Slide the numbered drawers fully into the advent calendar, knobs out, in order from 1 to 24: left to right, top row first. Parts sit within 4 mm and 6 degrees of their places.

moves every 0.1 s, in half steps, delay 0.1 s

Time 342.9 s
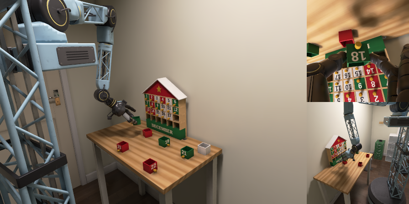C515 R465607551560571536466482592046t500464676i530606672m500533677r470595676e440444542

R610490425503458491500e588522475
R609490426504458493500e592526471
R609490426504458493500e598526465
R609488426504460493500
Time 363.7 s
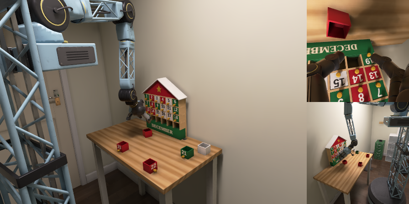C515 R480612558527578556428478565060t500457676i530624658m500541678r470624657e465443531

R578504387488502508500e587488447
R582502388488502508500e588488440
R584502392488500508500e588486434
R591502399488502508500t500499500e589482427
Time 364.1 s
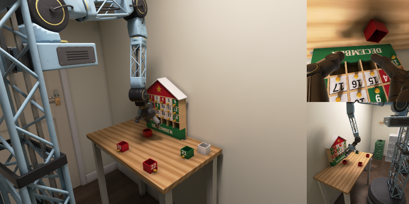C515 R496613535523584549430480568060t500457676i530625657m500541678r470624657e483440520

R597504404488502508500
R603504407488502508500
R606502410488502508500
R610500417488502508500
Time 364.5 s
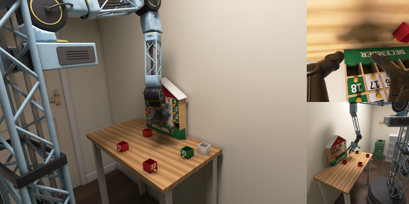C515 R516613515519589542431482570061t500456676i530625657m500541678r470624657e500437503

R613500422488502508500
R613502425488502508500e575484387
R610502428489502506500
R598500435490502507500
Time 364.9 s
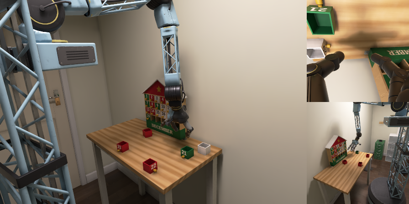C515 R539614500515593534433484573061t500456676i530625657m500541678r470624657e515435482

R583500446492502506500
R575500452493502505500e539502411
R564500461493502505500e531506422
R553500467e531506411
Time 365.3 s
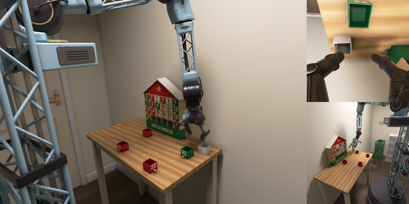C515 R555614489511595529434485574061t500456676i530625657m500541678r470624657e524435462

R539500473496502502500e528512414
R521500484e515506448
R507498498e505502483
hold
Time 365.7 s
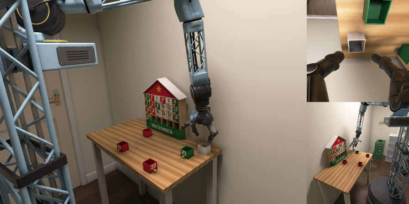C515 R560615486511596527435486575061t500456676i530625657m500541678r470624657e528437450

hold
R507524507500498500500e502526513
R510548515500496500500e499546537
R508560515e500560538
